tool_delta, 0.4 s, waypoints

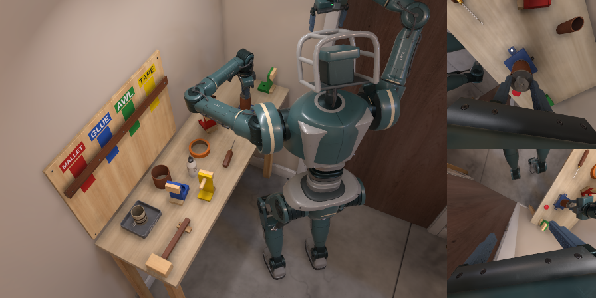R 360 917 1306, 0 100 0, -97 0 -23, 110. L 46 1268 1308, 1 100 1, -27 -1 96, 40. Base. Camera 1421, -4 79 61, 100 4 0

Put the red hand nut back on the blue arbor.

R500500501 L497500479500500500520 B500500500
